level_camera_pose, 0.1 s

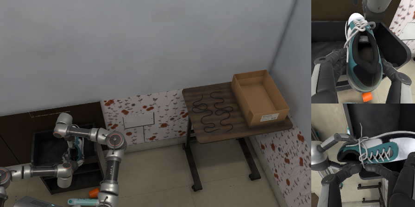R -539 1659 1058, 1 100 -2, -9 2 100, 8, tips 0 -14 129, 23 103 129, 0 12 131, -23 103 129. L -541 1742 1017, 1 43 90, 100 1 -1, 75, tips 0 48 145, 23 -42 147, 0 -44 147, -23 -47 147. Base. Camera 2212, -1 77 64, 100 2 0
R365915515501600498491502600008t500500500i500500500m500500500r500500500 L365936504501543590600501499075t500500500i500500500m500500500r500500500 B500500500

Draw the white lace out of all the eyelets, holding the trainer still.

R364917514501600498491502600008r500499500 L365936504501543590600501498060t500475497i500515499m500515499r500512500
